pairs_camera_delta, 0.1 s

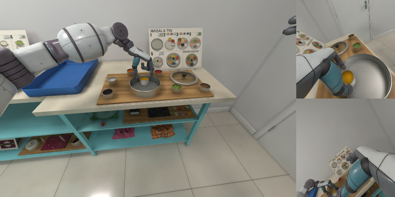R 330 -144 216, -79 -10 61, 54 -58 61, 119, tips 21 -14 152, 30 130 154, 6 130 155. L -24 -140 645, 5 87 50, -98 13 -14, 37, tips 21 -17 153, 22 -95 154, 9 -55 79. Camera 1245, 0 -76 -65

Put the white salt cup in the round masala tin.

R: position x=+0 y=+0 z=+0 | L: position x=-8 y=-20 z=-17 rotation rx=-1.0 ry=-1.2 rz=-1.7 grip=+1 thumb thumb_x=+1 thumb_y=+0 thumb_z=+0 index index_x=+0 index_y=-1 index_z=+0 middle middle_x=+0 middle_y=+1 middle_z=+6
